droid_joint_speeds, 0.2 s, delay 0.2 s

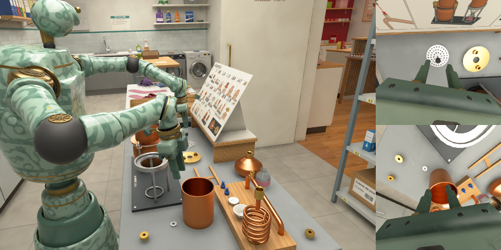R joints 79 68 -79 116 103 -100 -70, 457 -336 176, 16 -5 -99, 51 86 4, 35. L joints 96 31 -110 77 109 -74 53, 592 195 120, 15 -4 -99, -26 -96 0, 40. Torso joints 320. Base. Camera 355 -977 582, 19 91 -36, 98 -22 -3

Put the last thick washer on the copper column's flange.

[-0.40, -0.02, -0.12, -0.14, -0.56, 0.53, -0.42, 0.68, 0.00, 0.00, 0.00, 0.01, 0.00, 0.00, 0.01, 0.64, 0.000, 0.000, 0.000, 0.00]
